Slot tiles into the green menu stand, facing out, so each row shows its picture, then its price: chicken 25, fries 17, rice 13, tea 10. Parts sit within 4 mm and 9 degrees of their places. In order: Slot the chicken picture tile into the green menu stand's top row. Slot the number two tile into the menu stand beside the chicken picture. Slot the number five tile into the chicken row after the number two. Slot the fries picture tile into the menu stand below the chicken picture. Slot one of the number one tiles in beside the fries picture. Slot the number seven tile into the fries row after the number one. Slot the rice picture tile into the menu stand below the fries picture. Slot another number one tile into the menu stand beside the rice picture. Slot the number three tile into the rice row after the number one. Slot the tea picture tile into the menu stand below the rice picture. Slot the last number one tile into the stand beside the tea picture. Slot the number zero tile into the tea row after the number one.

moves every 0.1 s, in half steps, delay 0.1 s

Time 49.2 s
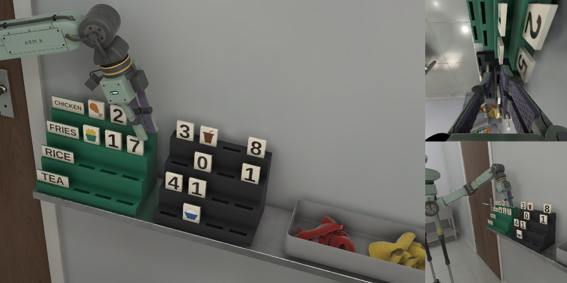C537 R476704528532595496530494595016e367673536

R583530433506498521500e621492441
R581534434506498521500e617502433
R575548440506500519500e609514431
R567566444506500519500e601526430
R546584463506498521500e578536442
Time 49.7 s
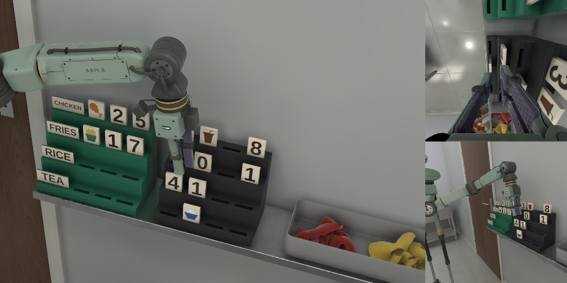C537 R497714511512599501531496595016e399672520

R526590479506498519500
R511582493
R503568497501500503500
R499546502
R500530500
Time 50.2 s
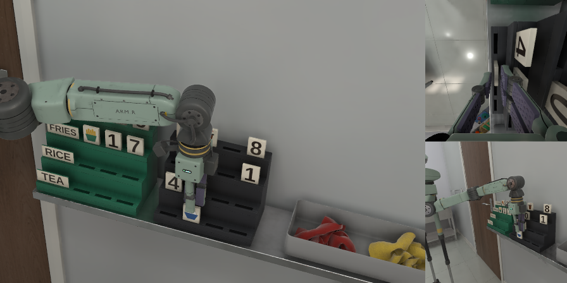C537 R502734507501600504530496595016e412682511

R500514500
hold
hold
hold
R500500500500500500484
hold
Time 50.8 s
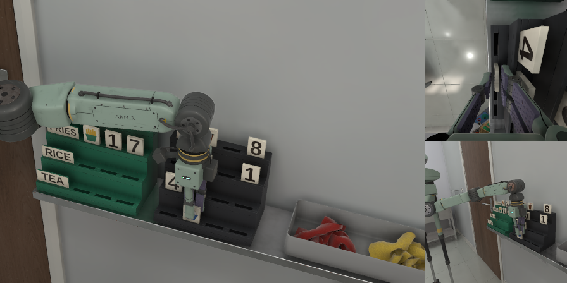C537 R502737507501600504530496595016e412684512

hold
hold
hold
hold
hold
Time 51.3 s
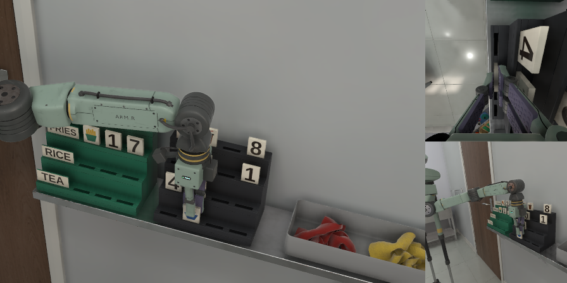C537 R502737507501600504530496595006e412684512

hold
R500494500
R500484500
R501466498e501478492
R499448496e502472488
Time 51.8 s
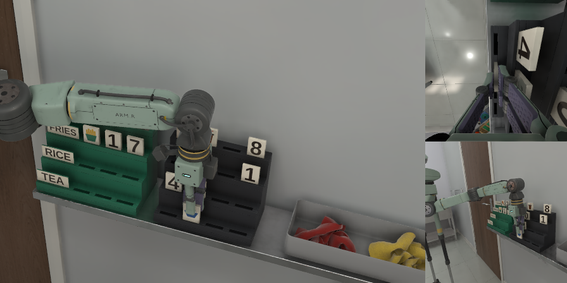C537 R502735507501600504530496595006e412683512

R492442491e496470492
R483448488e489472501
R465462497e472474520
R445474513e448478542
R423480529e428480558
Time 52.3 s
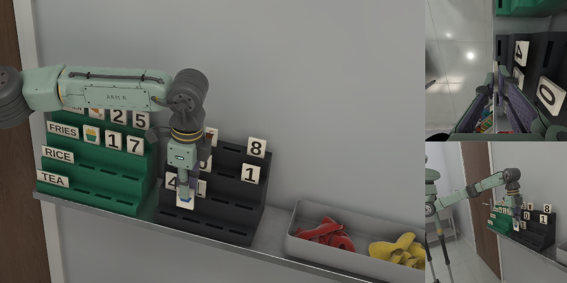C537 R497722506502600504530495595006e409676512

R409488539e416484563
R403490544e408486560
R403490546e409488552
R403490546e405490544
R400490547e403492539
